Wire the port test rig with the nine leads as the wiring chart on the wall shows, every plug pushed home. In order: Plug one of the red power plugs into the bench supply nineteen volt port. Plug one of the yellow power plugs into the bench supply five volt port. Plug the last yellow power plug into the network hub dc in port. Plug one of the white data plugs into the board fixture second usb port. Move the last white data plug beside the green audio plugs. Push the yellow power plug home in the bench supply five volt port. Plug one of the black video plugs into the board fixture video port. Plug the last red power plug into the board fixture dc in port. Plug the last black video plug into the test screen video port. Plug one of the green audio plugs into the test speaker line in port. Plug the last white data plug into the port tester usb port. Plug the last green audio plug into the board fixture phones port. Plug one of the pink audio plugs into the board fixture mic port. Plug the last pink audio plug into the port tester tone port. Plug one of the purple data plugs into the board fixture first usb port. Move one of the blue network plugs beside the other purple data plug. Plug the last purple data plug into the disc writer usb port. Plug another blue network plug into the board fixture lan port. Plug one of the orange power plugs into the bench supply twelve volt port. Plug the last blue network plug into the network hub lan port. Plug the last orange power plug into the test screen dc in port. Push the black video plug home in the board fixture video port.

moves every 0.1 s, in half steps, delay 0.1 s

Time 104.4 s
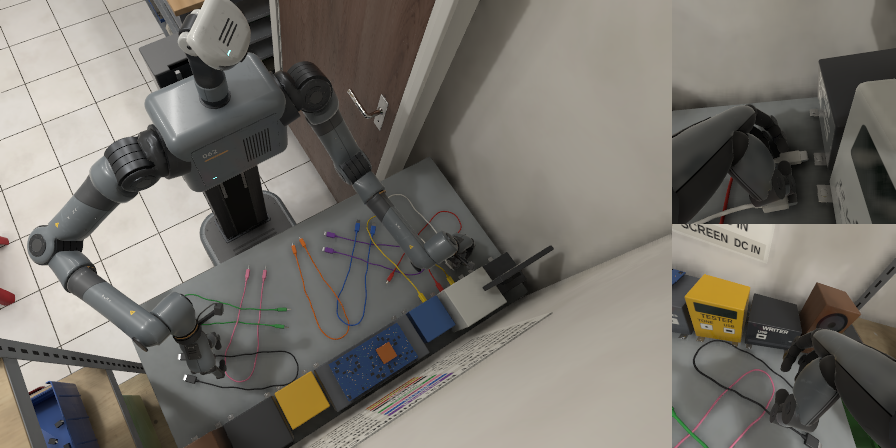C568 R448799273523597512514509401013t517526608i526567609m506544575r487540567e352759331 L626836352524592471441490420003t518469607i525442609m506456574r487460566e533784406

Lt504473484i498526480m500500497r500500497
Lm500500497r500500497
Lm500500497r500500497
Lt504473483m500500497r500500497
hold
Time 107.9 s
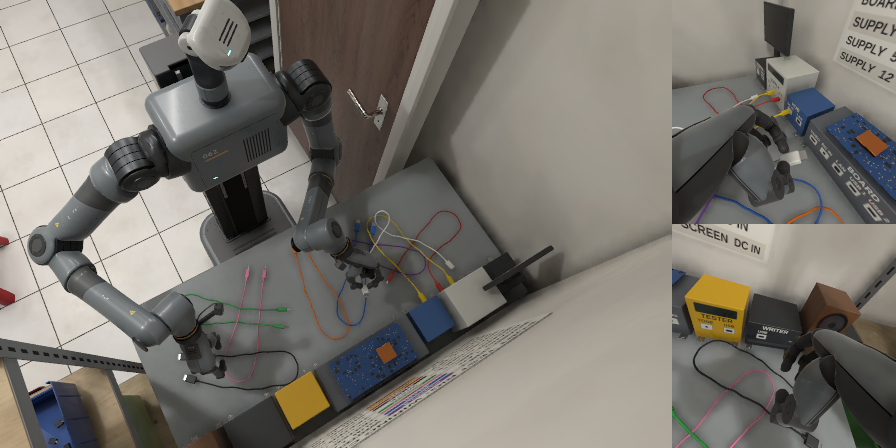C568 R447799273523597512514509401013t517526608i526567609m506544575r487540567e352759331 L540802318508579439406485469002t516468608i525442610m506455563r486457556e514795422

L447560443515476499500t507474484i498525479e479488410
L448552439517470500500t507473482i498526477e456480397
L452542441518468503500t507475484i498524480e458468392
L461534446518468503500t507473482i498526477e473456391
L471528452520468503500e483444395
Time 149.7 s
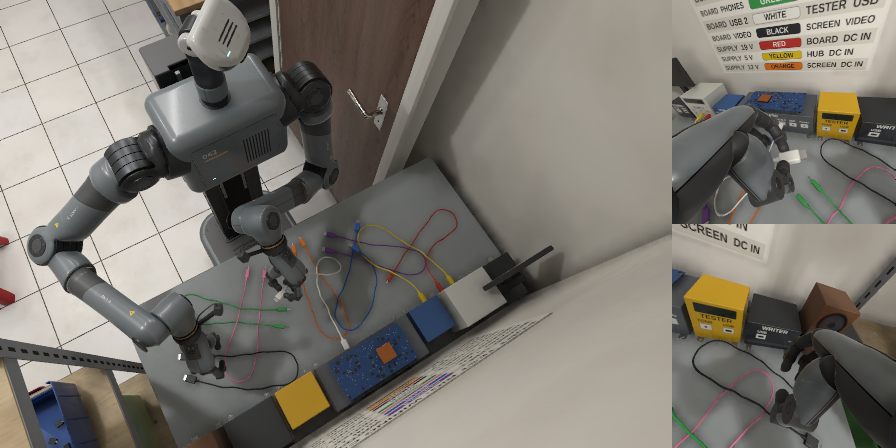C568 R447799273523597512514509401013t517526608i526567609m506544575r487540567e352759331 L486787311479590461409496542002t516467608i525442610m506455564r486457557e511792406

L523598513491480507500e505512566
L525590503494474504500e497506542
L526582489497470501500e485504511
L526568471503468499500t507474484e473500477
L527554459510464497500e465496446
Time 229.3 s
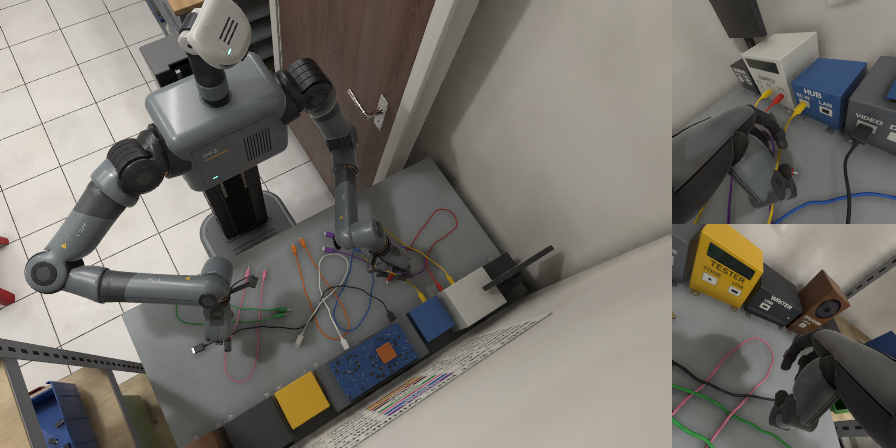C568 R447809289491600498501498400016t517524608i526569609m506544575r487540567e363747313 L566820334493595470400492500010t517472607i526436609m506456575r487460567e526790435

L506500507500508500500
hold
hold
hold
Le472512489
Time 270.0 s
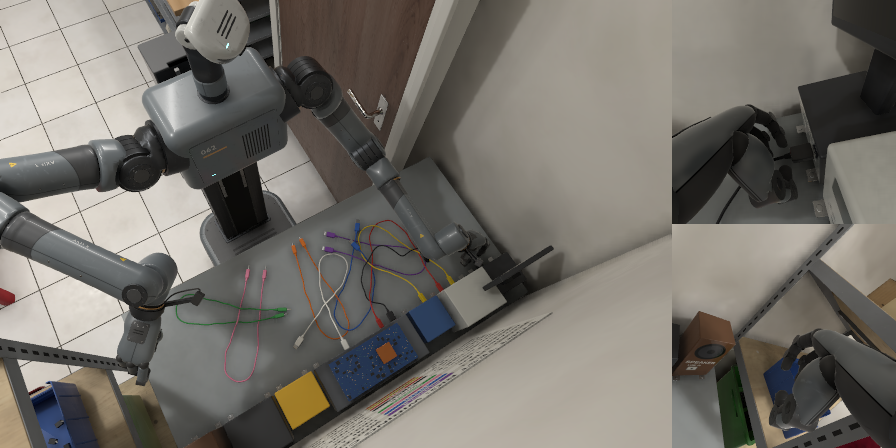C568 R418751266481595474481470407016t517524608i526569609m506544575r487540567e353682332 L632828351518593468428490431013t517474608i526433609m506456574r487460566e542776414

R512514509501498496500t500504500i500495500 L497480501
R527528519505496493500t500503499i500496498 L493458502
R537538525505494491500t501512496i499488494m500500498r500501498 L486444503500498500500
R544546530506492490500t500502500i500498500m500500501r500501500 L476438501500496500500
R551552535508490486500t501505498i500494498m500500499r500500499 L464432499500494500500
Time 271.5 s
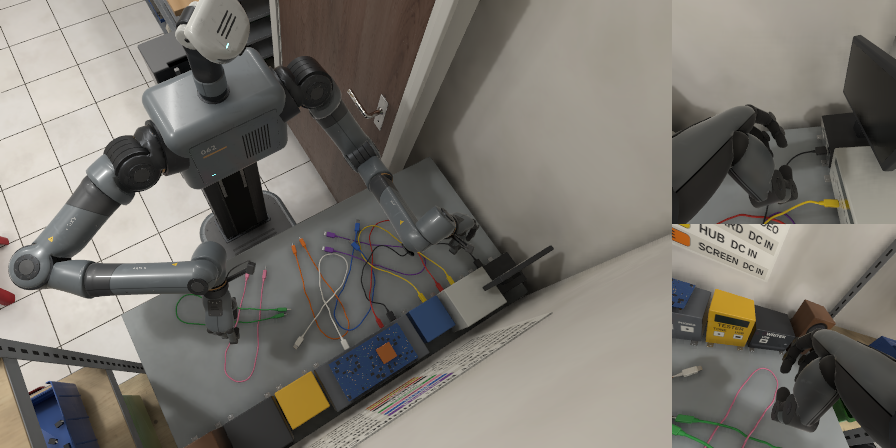C568 R458789292515599496499496400009t517528608i526564609m506544575r487540567e362739312 L609788350524593471438491422013t517474608i526433609m506456574r487460567e539778413

R547548533510490491500
R539540526509492493500
R531530520507494492500
R516516513
R505506504
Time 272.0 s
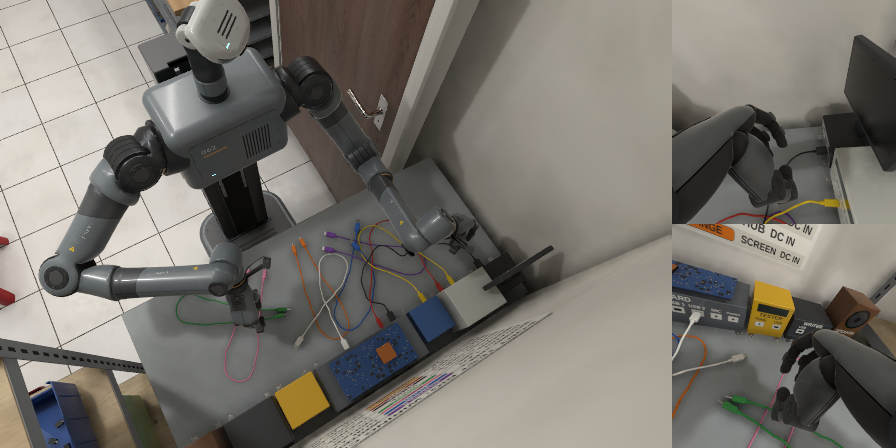C568 R471802301524597507507505400009t517528608i526564609m506544575r487540567e368751313 L609788349523593471438491422013t517474608i526433609m506456574r487460567e539778413

R500500500
hold
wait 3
L502498501
hold
hold
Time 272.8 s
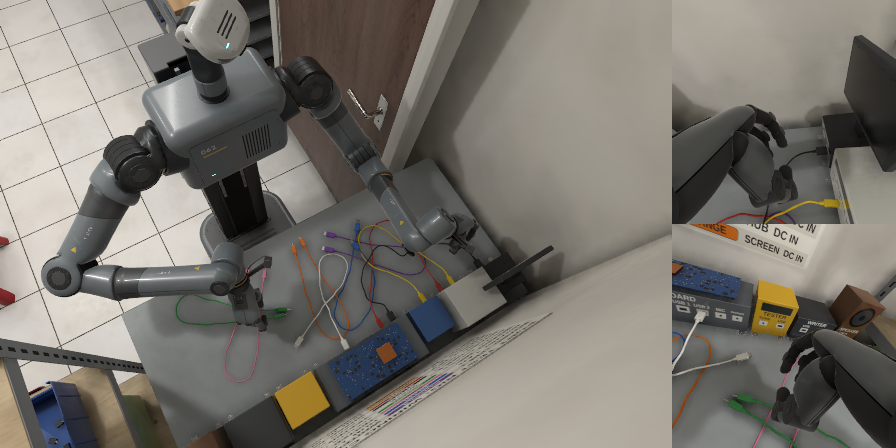C568 R472802301524597507507505400009t517528608i526564609m506544575r487540567e369752313 L610788349523593471438491422013t517474608i526433609m506456574r487460567e539778413

hold
R500504500 L500504500
R500516500e499520502 L499518502e501516503
R500534500e499538502 L499534502e501534503
R500546500e499544502 L500546500e499544502
R500550500e500544500 L501548498e497544501
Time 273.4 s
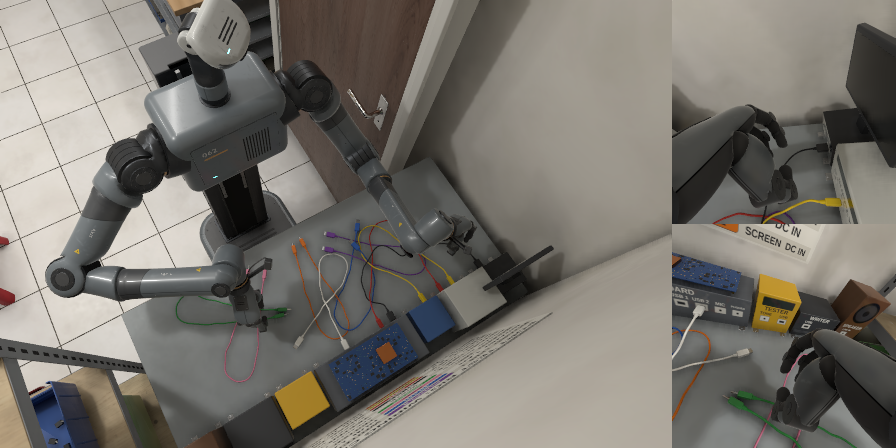C568 R472806301524597507507505400009t517528608i526564609m506544575r487540567e369756313 L610792350523593471438491422013t517474608i526433609m506456574r487460567e539782413

R500548500e500544500 L500548500e497544501
R500542500e500542500 L500544500e499542502
R500534500e500538500 L500534500e502538501
R500522500e501532498 L500520500e503532497
hold
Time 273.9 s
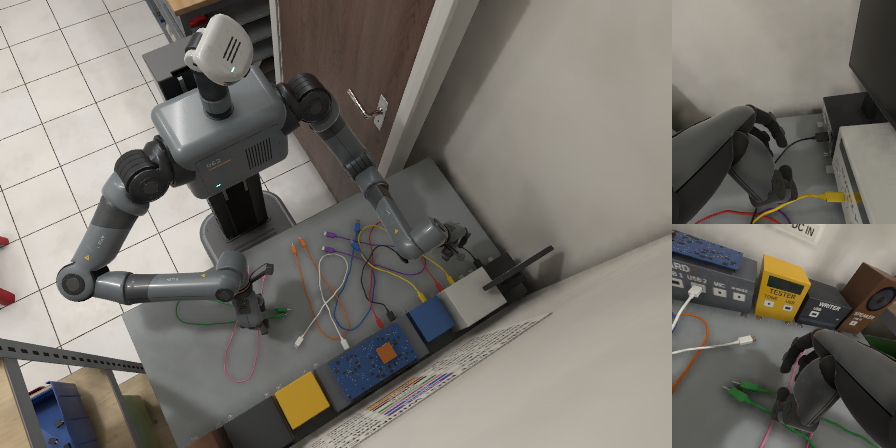C568 R472820301524597507507505400009t517528608i526564609m506544575r487540567e369768313 L610805350523593471438491422013t517474608i526433609m506456574r487460567e539794413

L500500500
hold
hold
hold
R505522498
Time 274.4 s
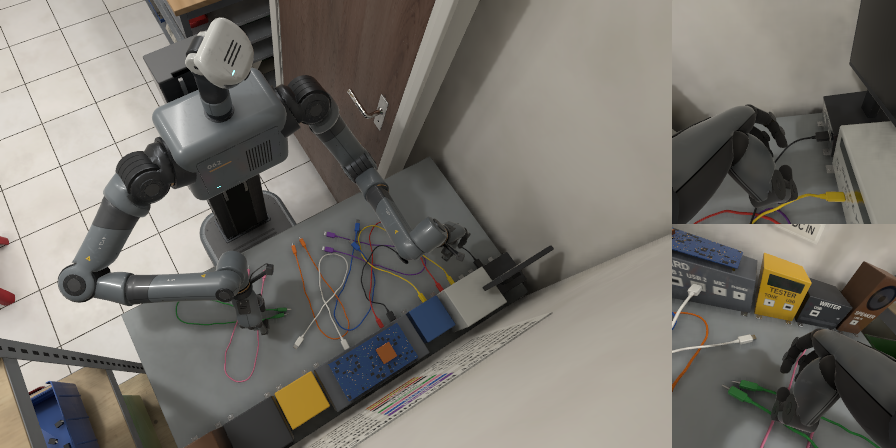C568 R472820301524597507507505400009t517528608i526564609m506544575r487540567e369769313 L610806350523593471438491422013t517474608i526433609m506456574r487460567e539795413

R509542493500502500500
R508548495
R505546498500502500500
R504538500500504500500
R502528501
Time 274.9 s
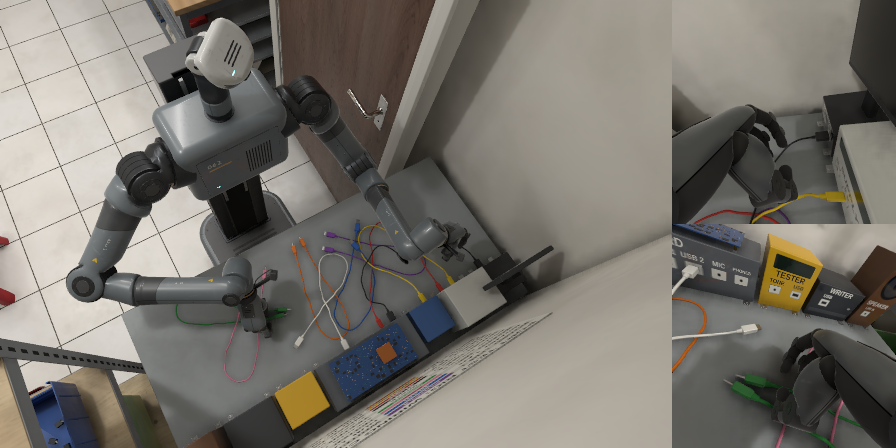C568 R474831300524597507506506400009t517528608i526564609m506544575r487540567e371774314 L610806349523593471438491422013t517474608i526433609m506456574r487460567e539795413

R504516501
R509508504
R517502506
R522502509
R522502509t501499500
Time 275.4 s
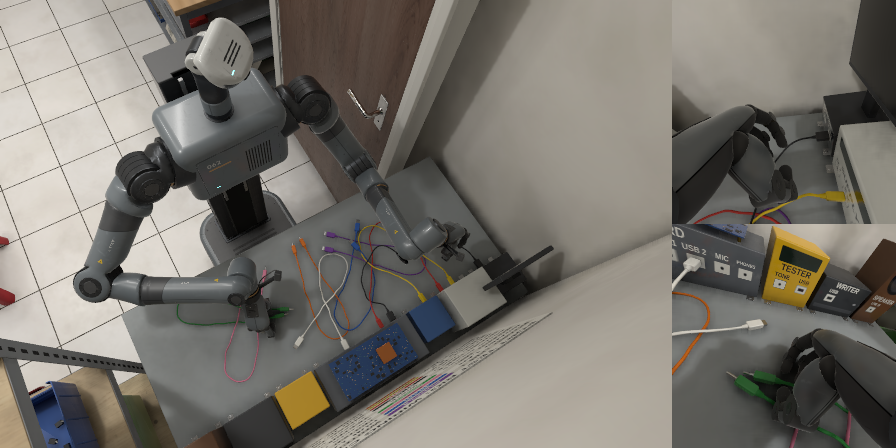C568 R476833301525597507505506400008t517529607i526564609m506544575r487540567e374777315 L610806349523593471438491422013t517474608i526433609m506456574r487460567e539795413

R521502508
R514502508
R509502505
Rt500500501i500501501
hold
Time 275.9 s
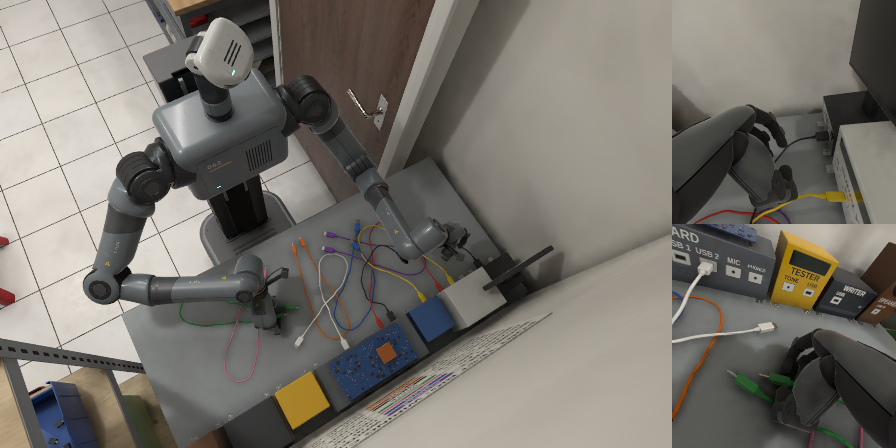C568 R480833303524597506505505400009t518528607i525564608m506544575r487540567e378779314 L610806349523593471438491422013t517474608i526433609m506456574r487460567e539795413

hold
L500500500
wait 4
Rt500501501i500498501
Rt500504500i500495500
hold
Ri500495500
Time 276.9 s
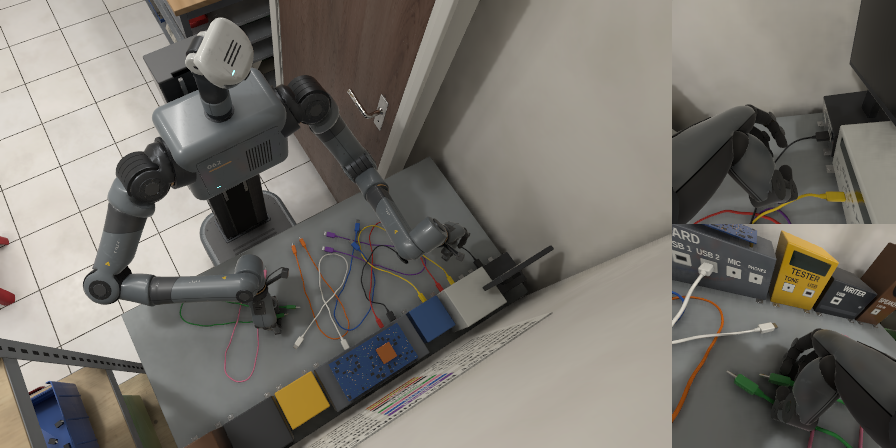C568 R480833303525597506505505400005t518530608i525561609m506544575r487540567e378779314 L610806350523593471438491422013t517474608i526433609m506456574r487460567e539795413

Ri500495500
Rt500502500i500495500
Rt500503500i500495500
Rt501508496i500491495m500500499r500500499
Rt503519490i499482487m500500497r500500497
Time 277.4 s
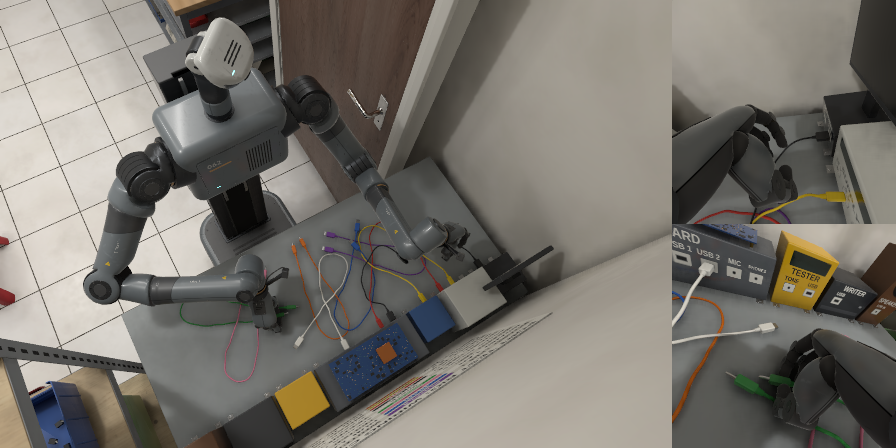C568 R480833303525597506505505400001t518533608i525555609m506544575r487540567e378779314 L610806350523593471438491422013t517474608i526433609m506456574r487460567e539795413

Rt505528482i498475478
Ri498476479m500500497r500500497
Ri498475479m500500497r500500497
Rm500500497r500500497
Rt505528482m500500497r500500497
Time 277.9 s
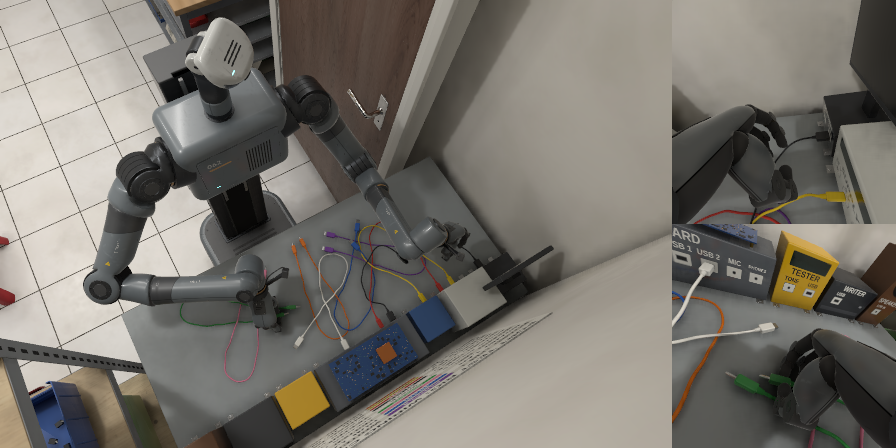C568 R480833303525597506505505400000t518534607i525555609m506544570r487541562e378779314 L610806350523593471438491422013t517474608i526433609m506456574r487460567e539795413

hold
R500500500500502500500i498474478m500500497r500500497
R504486500496512499500e516494487
R511470500493524497500t505527482i498474478m500500497r500501498e537480465
R510462495492538499500t504524486i498477482m500500497r500501498e558478460
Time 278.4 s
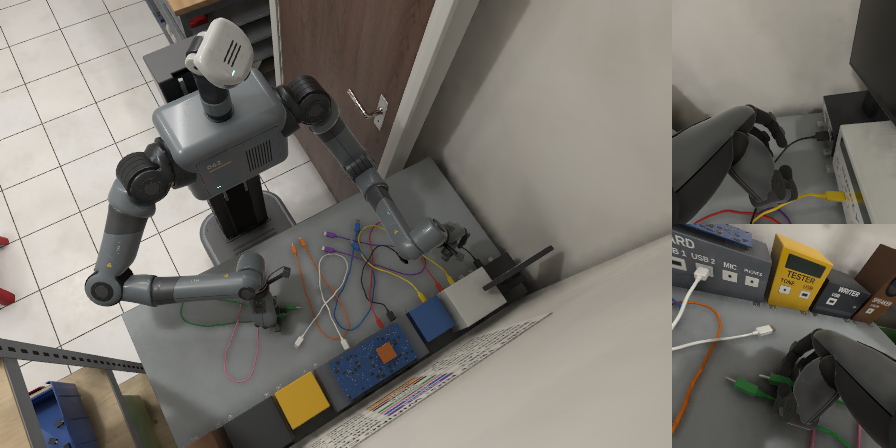C568 R481831303526597503498503400000t517534608i525555610m506544566r487541558e380779313 L610806349523593471438491422013t517474608i526433609m506456574r487460567e539796413

R509464487493552502500t503520489i498480486r500501498e570488469
R505474481497560503500t504523487i498478483m500501498r500501498e577490474
R500482477499562502500t505525484i498476480r500501499e575480471
R499486476500562500500t506528482i498474478r500501500e570474474
R499486474500562500500t507529480i498473476e571460472
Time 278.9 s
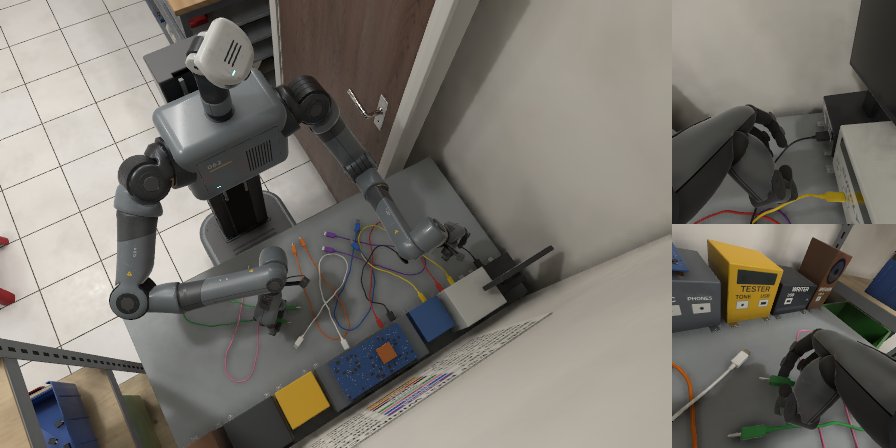C568 R482824298523596486449499414000t516534608i525555610m506545563r486542556e397774304 L610806350523593471438491422013t517474608i526433609m506456574r487460567e539796413

R501486475501562503500e576432463
R499486474501560503500e573422466
R501488481500540500500e543448482
Re515480495
R496500500502502501500t507527482i498473477
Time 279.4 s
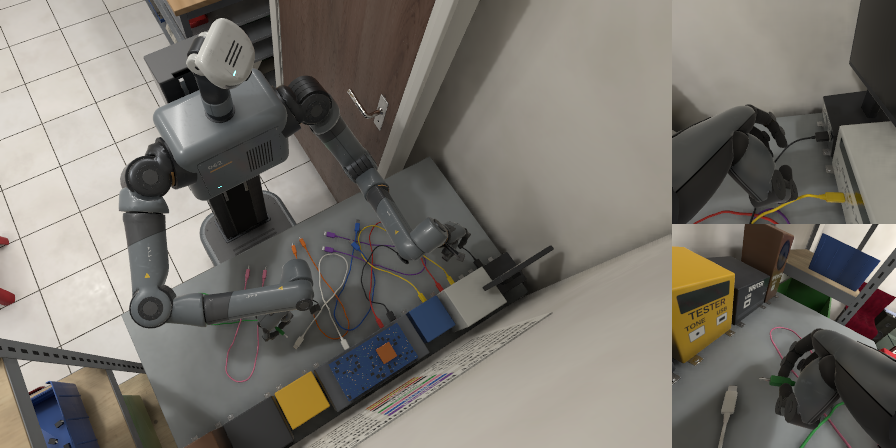C568 R482821291514596477416499447000t515535608i525555611m506545563r486543556e414759297 L610806349523593471438491422013t517474608i526433609m506456574r487460567e539796413

R497500501t506523485i498476481m500501499r500501499
Rt506520489i499480485m500501498r500501498
Rt505516491i499484488
Rt505514492i499485489m500499500r500500499e510470491
Rm500500501r500500501e524436483
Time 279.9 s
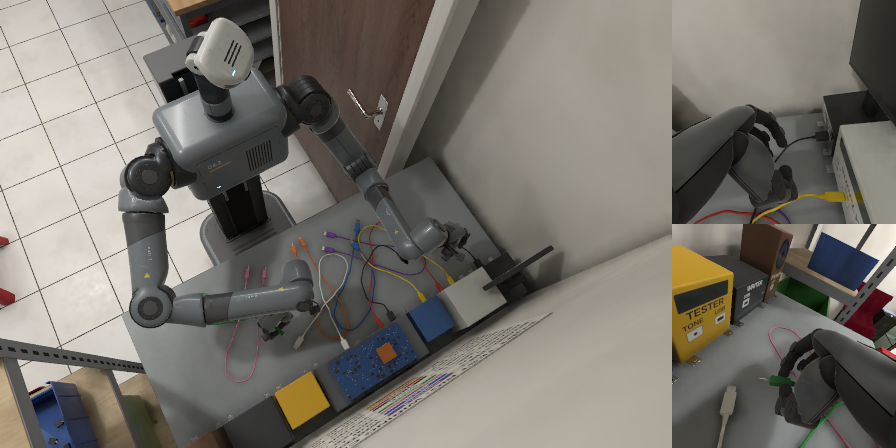C568 R482821292513597478416499446000t515535608i525555611m506546561r486543555e415759297 L610806349523593471438491422013t517474608i526433609m506456574r487460567e539795413

Rt505516491i499483488m500500502e530420484
Rt505519489i499481486e534418490
R501498498t505522488i498479484e534424496
Rt506524485i498477481e540422502
Rt507526483i498475479e544420508 Le499502502
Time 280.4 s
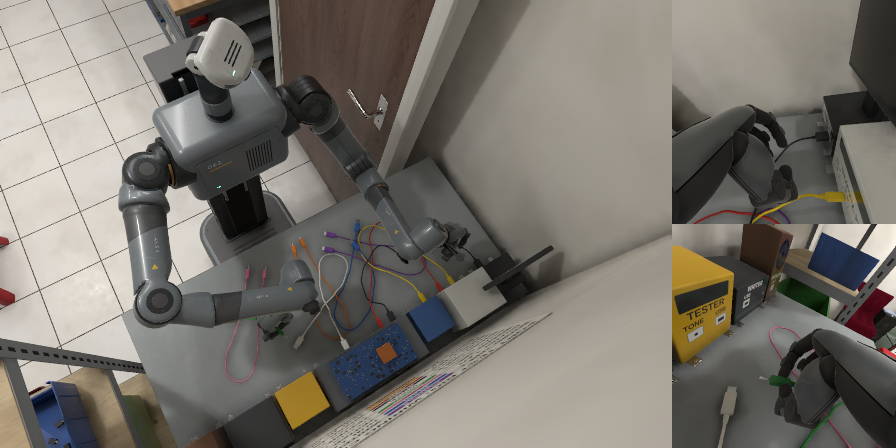C568 R482821292514596477416499446000t516534608i525555610m506546563r486543556e423739294 L610806349523593471438491422013t517474608i526433609m506456574r487460567e539795413

Rt508529481i498473476e547424516
R500498500e549426523
Re551426530
R501496498500500500500i498473475e552430537
Re551438541
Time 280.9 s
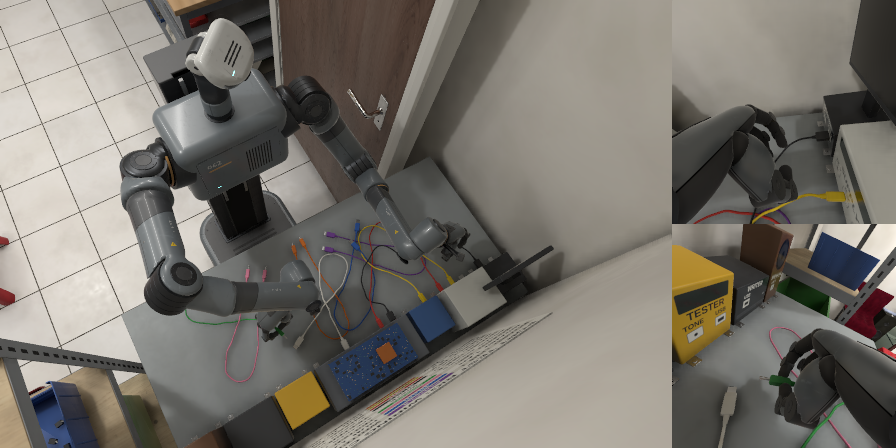C568 R482821292514596477415499447000t516535608i525555611m506546563r486543556e436718299 L610806350523593471438491422013t517474608i526433609m506456574r487460567e539796413

Re554442549
R500498500e557446558
Re549456555
R500498500
hold
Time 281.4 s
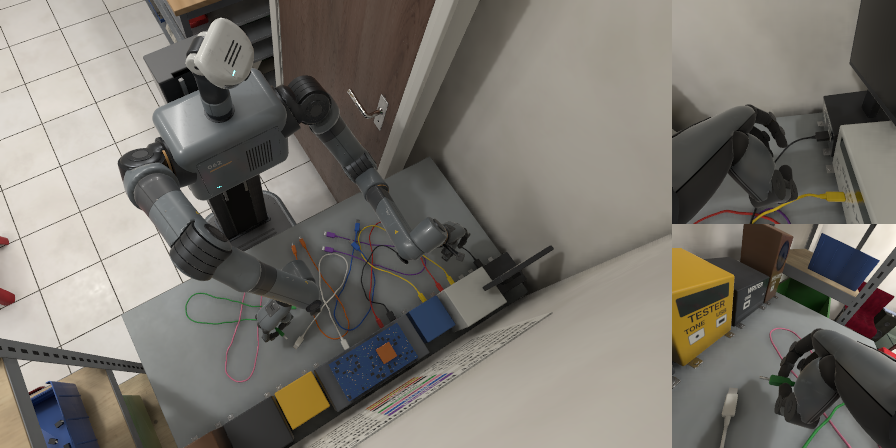C568 R482821292513596477415499447000t516535608i525555611m506546563r486543556e451703313 L610806350523593471438491422013t517474608i526433609m506456574r487460567e539796413

Rt507525484i498475479
R498500499t506521487i499478483m500500498r500500499
Rt505517490i499482486
R493498495t505514492i499484489m500500499
R479500483500504500500m500500501e479502483
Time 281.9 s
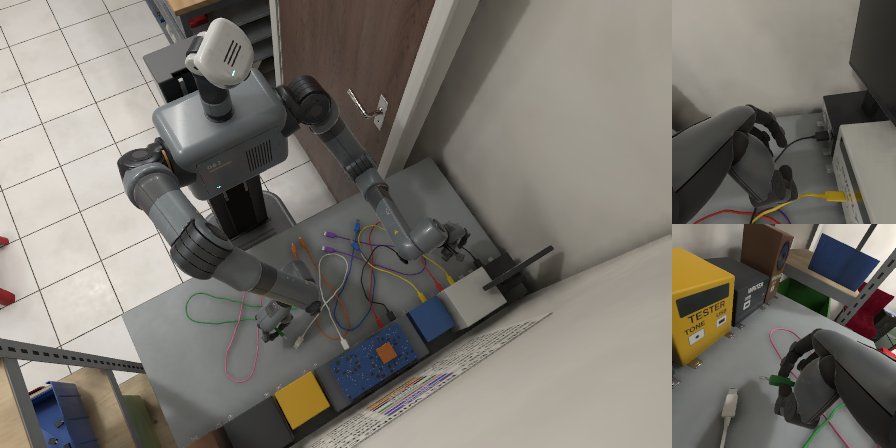C568 R482821291513597478415499447000t516535608i525555611m506546561r486543555e452703314 L610806349523593471438491422013t517474608i526433609m506456574r487460567e539795413

R465500474500508500500e460510465
R456500464500510500500t504515492r500500501e444516455
R448500456500512500500e433518453
R439500453500514500500e427518457
R432498448500514500500e417518459
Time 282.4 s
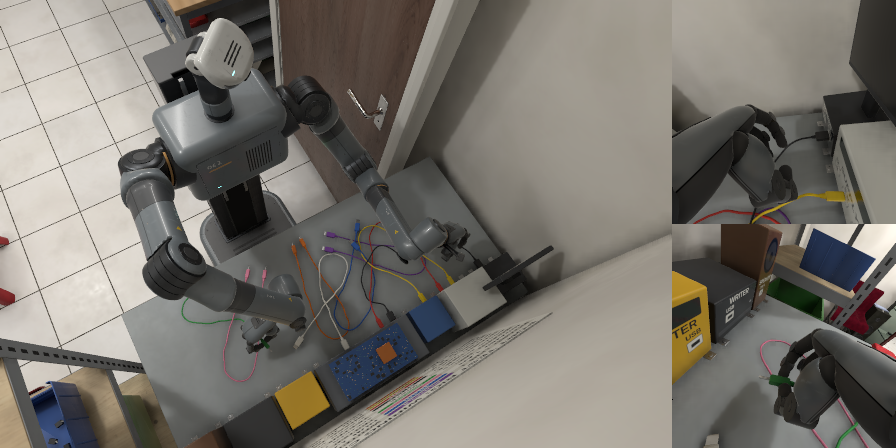C568 R471821282511597477411499454000t517534608i525555611m506546563r486543556e440706304 L610806349523593471438491422013t517474608i526433609m506456574r487460567e539796413

R426498441499516502500e406528460
R423500438497518501500e400534466
R420500435498518499500e408526477
R422500436500516500500e419518488
R426500435500514500500e427518493
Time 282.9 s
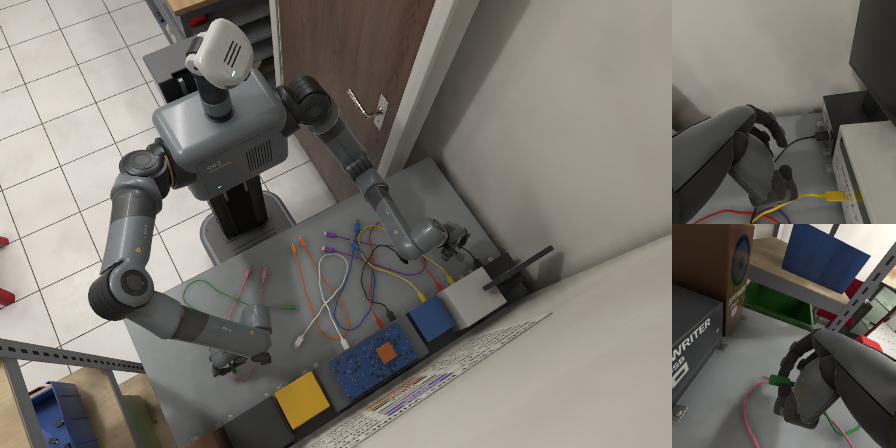C568 R450820265507597475405499469000t517534608i525555611m506546563r486543556e414712295 L610805349523593471438491422013t517474608i526433609m506456574r487460567e539796413

R434502432500510500500
R448504429501504498500
R464508432501500496500
R477508438501496496500t504516491i499483488m500499501
R485506445501492496500t505519489i499481485
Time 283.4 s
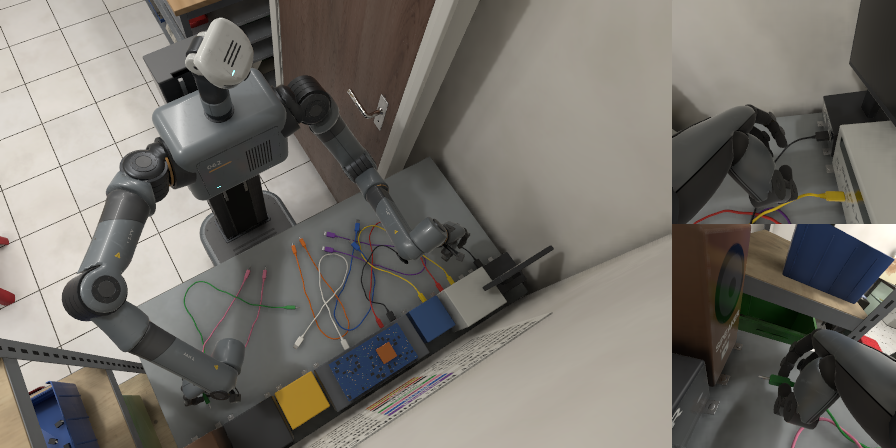C568 R435822247508597476403501474000t517534608i525555611m506546563r486543556e401716294 L610806349523593471438491422013t517474608i526433609m506456574r487460567e539795413

R488506453501492496500t505522487i498479483
R491504467t505524485i498477481
R496502488501498498500
R501500498t505521487i499479483m500501499
R500498500498500499500t504517491i499482487
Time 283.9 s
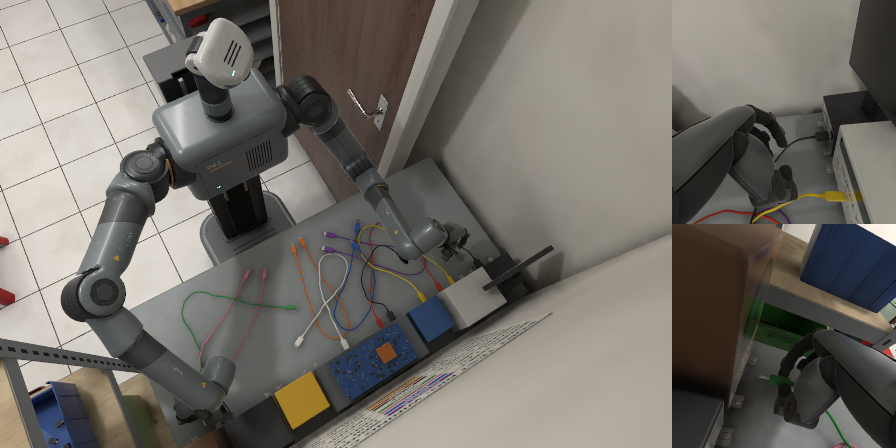C568 R433824238511597478405504470000t517534608i525555611m506545563r486543556e399719294 L610806349523593471438491422013t517474608i526433609m506456574r487460567e539795413

Rt504515492i499484489
R499500502
hold
R501500496
R504504489
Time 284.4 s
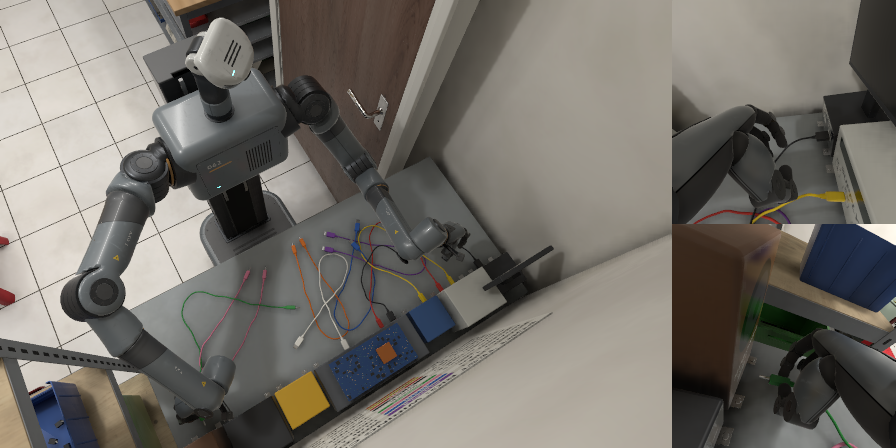C568 R433823238511597477405504470000t517534608i525555611m506546563r486543556e399719294 L610806349523593471438491422013t517474608i526433609m506456574r487460567e539795413

R506504485500502500500
R508504486
R507502488501502498500
R506500490
R505498491
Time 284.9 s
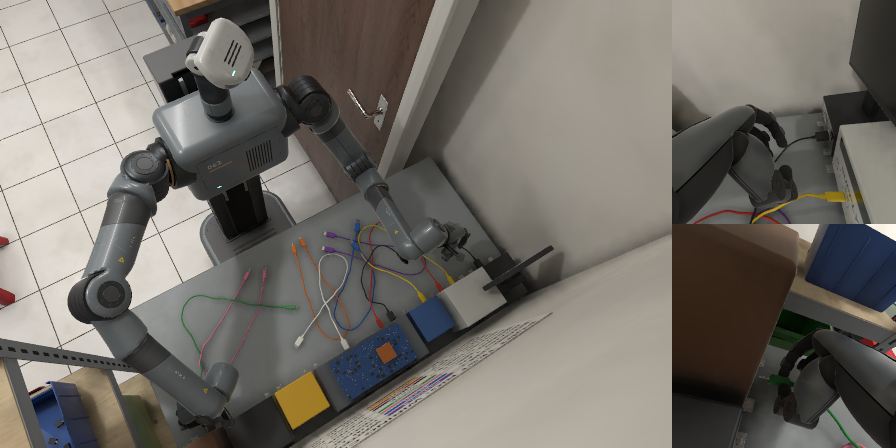C568 R435824234511597478404505472000t517534608i525555611m506546563r486543556e401721293 L610806349523593471438491422013t517474608i526433609m506456574r487460567e539795413

R505498491
R505500491
R506500490
R505498491
Rt504516492i499483488m500499501
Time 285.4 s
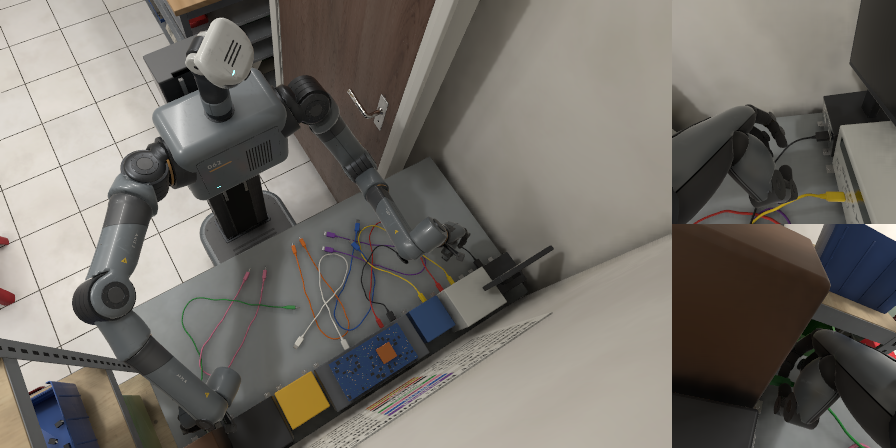C568 R436824232512597478404505472000t516534608i525555611m506546563r486543556e403722293 L610806350523593471438491422013t517474608i526433609m506456574r487460567e539795413

R501500496t505519489i499481485
Rt505522487i498479483
Rt506524485i498477480
Rt507528482i498474477
R505500493t507529480i498473475
R507500488
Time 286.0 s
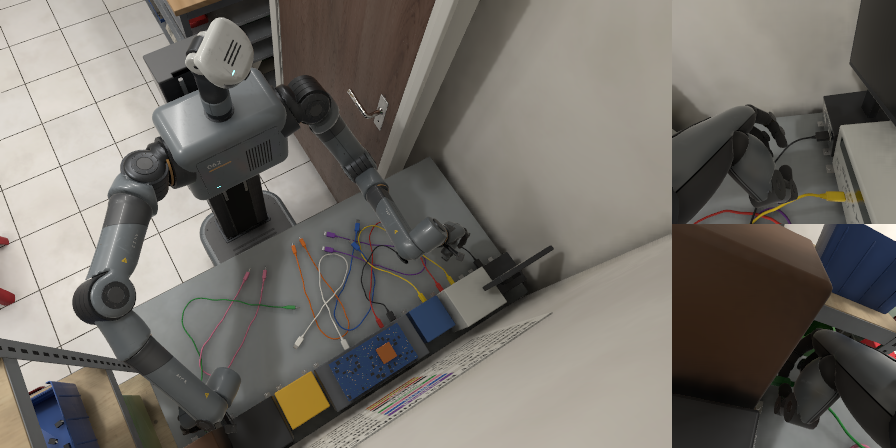C568 R436824232512597478404505472000t516534608i525555611m506545563r486543556e403722293 L610806350523593471438491422013t517474608i526433609m506456574r487460567e539795413

R509500487
R509500487
R510498485
R514498482
R514500480
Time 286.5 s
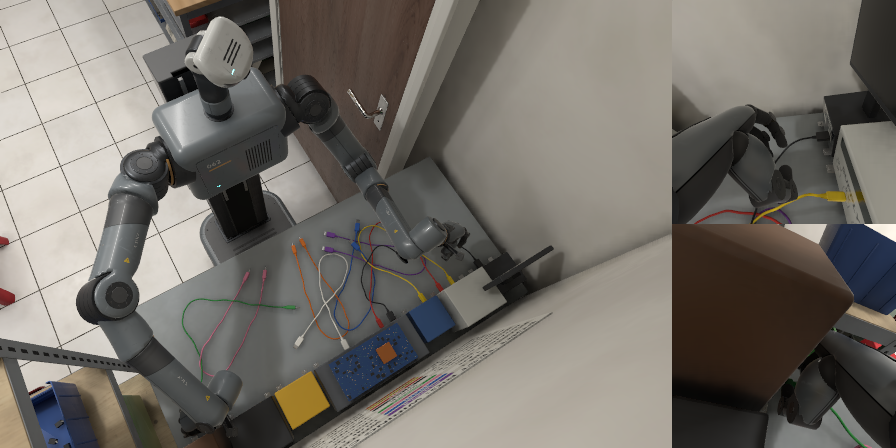C568 R437824230511597478404505472000t512536607i525555611m506545563r486543556e404724293 L609805350523593471438491422013t517474608i526433609m506456574r487460567e539795413

R515500478
R514500480t512526482i498473476
R515500482 L503504497
hold
R512498485
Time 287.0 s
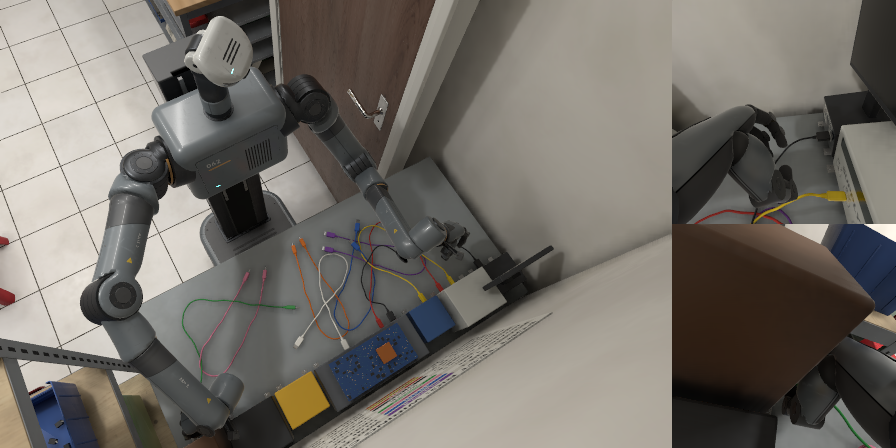C568 R438824228511597478404505473000t509538605i525555610m506545563r486543556e406725292 L609805350523593471438491422013t517474608i526433609m506456574r487460567e539796413

Rt510520488i498478482
R511498489t504508496i499490494
R507498492t500499500i500499500
R503500499500498500500i500501500 L502502494
R500500504t501498500i500502500
